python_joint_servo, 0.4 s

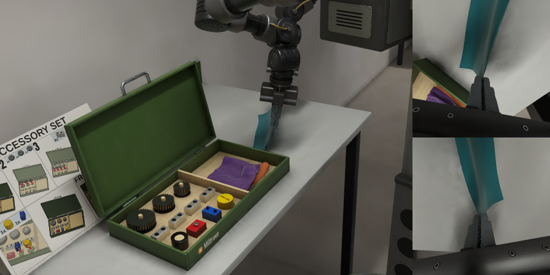R joints 73 13 -111 79 -54 -15 22, 537 -97 100, 12 11 -99, 74 65 16, 2. L joints 72 4 -119 105 -73 -30 145, 372 95 100, 12 11 -99, -74 -65 -16, 2. Torso joints 945. Base. Camera -641 1110 795, 72 -53 -46, -62 -78 -9
right.servo_j([1.278, 0.235, -1.933, 1.370, -0.940, -0.257, 0.385])
right.gripper.move(0.002)
left.servo_j([1.261, 0.071, -2.085, 1.831, -1.271, -0.526, 2.530])
left.gripper.move(0.002)
torso.move(0.945)
base.move(0.000, 0.000, 0.000)

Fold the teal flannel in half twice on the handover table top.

right.servo_j([1.228, 0.289, -1.950, 1.422, -0.864, -0.329, 0.358])
right.gripper.move(0.000)
left.servo_j([1.197, 0.002, -2.118, 1.774, -1.287, -0.583, 2.572])
left.gripper.move(0.000)
